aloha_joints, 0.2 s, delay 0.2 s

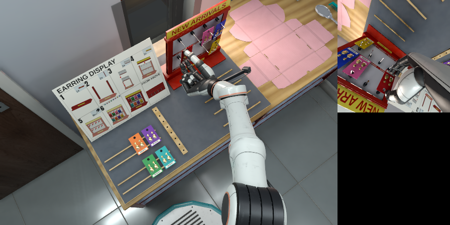R joints 42 30 99 70 40 62, 730 -387 238, 100 3 1, 1 0 -100, 64, tips 20 23 176, 34 106 178, 9 110 178, -15 60 80, -31 60 73. Torso joints 573. Base. Camera 309 -17 1096, 30 -20 -93, -56 -83 0
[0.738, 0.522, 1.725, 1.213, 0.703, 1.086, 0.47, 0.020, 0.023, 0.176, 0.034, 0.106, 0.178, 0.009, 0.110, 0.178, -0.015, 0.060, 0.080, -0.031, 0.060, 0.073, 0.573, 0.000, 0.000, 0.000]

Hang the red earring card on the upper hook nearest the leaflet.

[0.714, 0.564, 1.664, 1.201, 0.689, 1.124, 0.36, 0.022, 0.039, 0.175, 0.033, 0.099, 0.177, 0.009, 0.102, 0.176, -0.015, 0.060, 0.079, -0.030, 0.059, 0.073, 0.573, 0.000, 0.000, 0.000]
